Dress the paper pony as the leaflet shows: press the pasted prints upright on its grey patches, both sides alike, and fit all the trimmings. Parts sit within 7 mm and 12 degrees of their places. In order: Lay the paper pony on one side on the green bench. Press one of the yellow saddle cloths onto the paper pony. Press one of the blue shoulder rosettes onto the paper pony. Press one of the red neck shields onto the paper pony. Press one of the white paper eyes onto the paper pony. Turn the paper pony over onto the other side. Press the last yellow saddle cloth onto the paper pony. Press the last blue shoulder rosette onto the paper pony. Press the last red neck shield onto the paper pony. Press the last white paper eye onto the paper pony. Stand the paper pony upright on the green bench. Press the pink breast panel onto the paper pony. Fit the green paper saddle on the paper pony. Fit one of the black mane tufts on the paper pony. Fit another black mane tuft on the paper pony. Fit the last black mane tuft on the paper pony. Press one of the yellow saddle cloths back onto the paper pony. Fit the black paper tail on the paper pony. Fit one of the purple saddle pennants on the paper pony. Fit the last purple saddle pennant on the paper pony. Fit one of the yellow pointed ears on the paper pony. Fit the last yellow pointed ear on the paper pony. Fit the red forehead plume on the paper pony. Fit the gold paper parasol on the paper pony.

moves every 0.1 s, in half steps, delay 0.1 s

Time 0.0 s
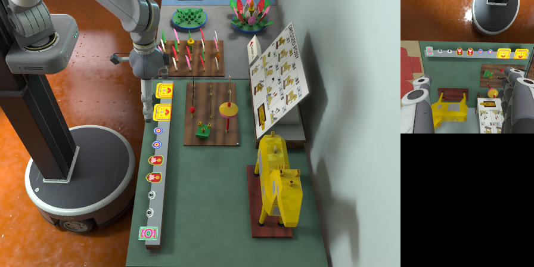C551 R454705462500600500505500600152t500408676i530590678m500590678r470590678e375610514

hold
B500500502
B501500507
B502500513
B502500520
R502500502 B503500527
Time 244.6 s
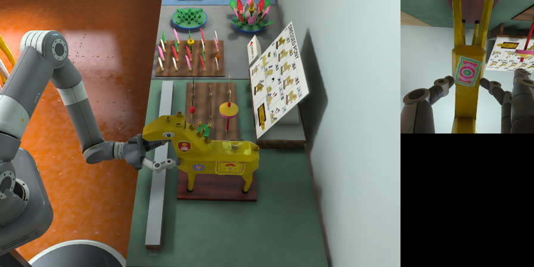C551 R469761446600500495505501600057t500458676i530608670m500538678r470598675e383665466

hold
Rr500498500
Rr500499500
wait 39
Rm500491498
Rt500511498i500501499m500485497r500502499
Rt500515497m500479495
Ri500500499r500501500
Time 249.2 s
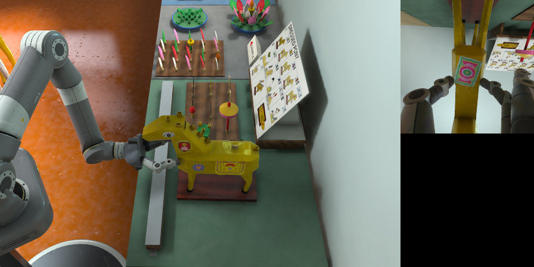C551 R469761446600500495505501600056t500458676i530608670m500538678r470595676e383665466

Rt500515497i500502499m500478495
Rt500515497r500499501
hold
Rr500499500
Rr500499500
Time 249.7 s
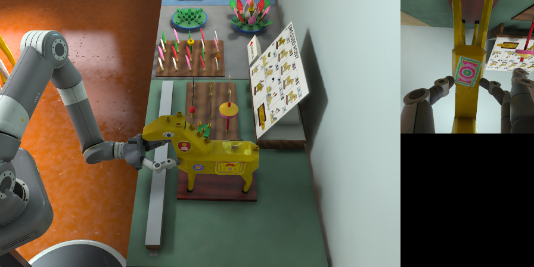C551 R469761446600500495505501600055t500459676i530607671m500538678r470595676e383665466

Ri500501499
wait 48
Rt500518496m500474493r500501500
Rt500527493i500506496m500462487r500501499
Rt500528492m500461486
Rt500528492i500505497m500460485
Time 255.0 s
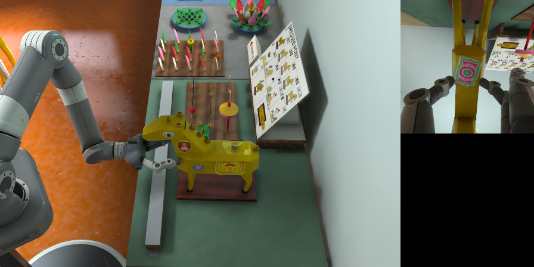C551 R469761446600500495505501600054t500460676i530603673m500537678r470595676e383665466

Rr500500501
hold
Rr500499501
hold
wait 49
R502500500500502500500
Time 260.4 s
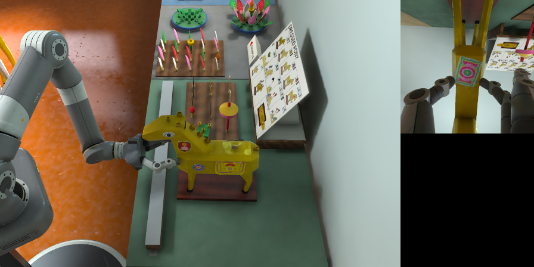C551 R469761446600500495505500600054t500460676i530608671m500537678r470594677e383665466

R502500500500506500500
R502498500498506500500
R502498500498506500500
R502500502500506500500t500525493m500462486
R502502502500506500500t500518495m500484495
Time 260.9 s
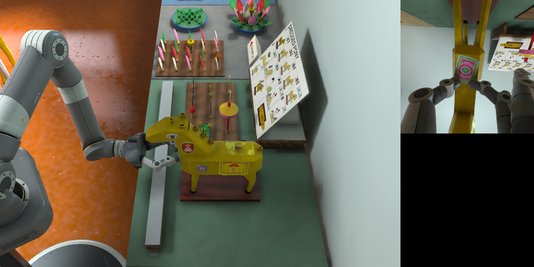C551 R469760446600500490510500600005t500478671i530608670m500506667r470595677e384664466

R500502502500506500500t500485506i500513490m500526511r500524485
R500500504500506500500t500481507m500528512
R502500502500506500500t500479506m500525509r500519488
R502500500500506500500t500491502i500506495m500513504r500512491
Rt500500499i500505496m500511504r500508493
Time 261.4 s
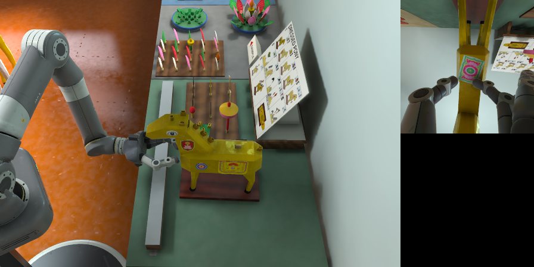C551 R468761447599500485515500599036t500464677i530618663m500523676r470618663e384664466

Rt500504499i500505496m500510504r500506495
Rt500504499i500505496m500510503
Ri500504496m500509502
hold
hold
